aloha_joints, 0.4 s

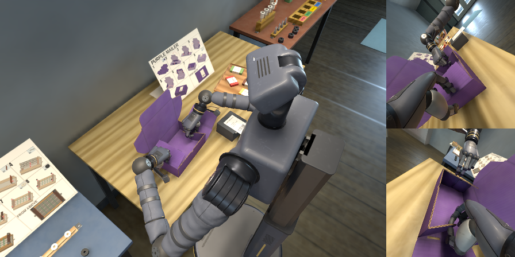R joints 10 34 -24 99 71 -71 -53, 427 -166 39, -7 9 -99, 28 96 7, 0, tips 14 33 108, 20 49 107, 7 45 62, -10 43 56, -22 42 51. L joints 18 32 -35 107 69 -66 -59, 437 67 94, 18 -17 -97, 3 99 -17, 29, tips 15 -24 124, 24 -64 126, 6 -71 126, -10 -40 66, -22 -39 60. Torso joints 787. Base. Camera -33 545 1161, 34 -53 -78, -85 -53 0
[0.319, 0.551, -0.613, 1.865, 1.200, -1.150, -1.028, 0.30, 0.015, -0.024, 0.124, 0.024, -0.064, 0.126, 0.006, -0.071, 0.126, -0.010, -0.040, 0.066, -0.022, -0.039, 0.060, 0.183, 0.601, -0.410, 1.723, 1.234, -1.245, -0.917, 0.00, 0.014, 0.033, 0.108, 0.020, 0.049, 0.107, 0.007, 0.045, 0.062, -0.010, 0.043, 0.056, -0.022, 0.042, 0.051, 0.787, 0.000, 0.000, 0.000]

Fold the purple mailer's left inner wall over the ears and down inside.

[0.318, 0.545, -0.624, 1.854, 1.182, -1.147, -1.029, 0.38, 0.015, -0.023, 0.124, 0.026, -0.081, 0.128, 0.006, -0.070, 0.126, -0.010, -0.040, 0.066, -0.022, -0.039, 0.060, 0.182, 0.596, -0.410, 1.713, 1.238, -1.241, -0.918, 0.00, 0.026, 0.056, 0.094, 0.024, 0.035, 0.095, 0.007, 0.045, 0.062, -0.010, 0.043, 0.056, -0.022, 0.042, 0.050, 0.787, 0.000, 0.000, 0.000]
